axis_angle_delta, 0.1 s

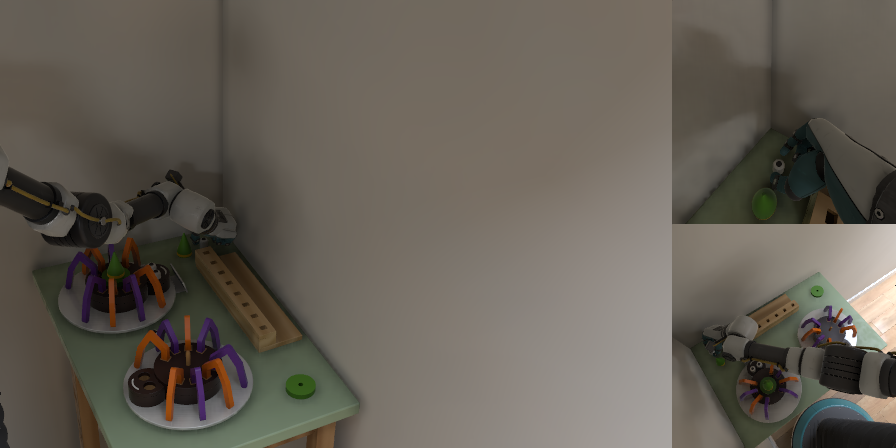R 636 -374 29, 31 40 -86, 78 -62 -1, 16, tips 15 25 124, 15 68 126, 6 44 74, -10 40 66, -21 39 59. Base. Camera -977 -865 1156, 84 10 -54, 16 -98 7

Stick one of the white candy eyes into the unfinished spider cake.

position: 0.0 0.1 -0.6; rotation: -0.95 0.16 -0.25 0.1; gripper: 1.5; thumb: 0.0 0.0 0.0; index: 0.0 -0.1 0.0; middle: -0.1 0.0 0.0; ring: 0.0 0.1 0.0; little: 0.0 0.0 0.0
base: 0.0 0.0 0.0
